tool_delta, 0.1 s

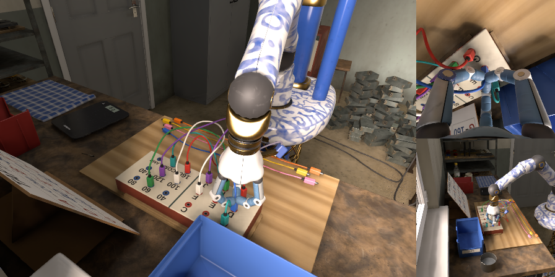R 73 441 393, -1 100 0, -12 0 -99, 2, tips 0 -10 133, 6 3 130, -9 6 133. Base. Camera 521, 2 58 82, 100 -3 0

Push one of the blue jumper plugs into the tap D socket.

R500500499500500500508t500494500i508505502m495502500 B500500500
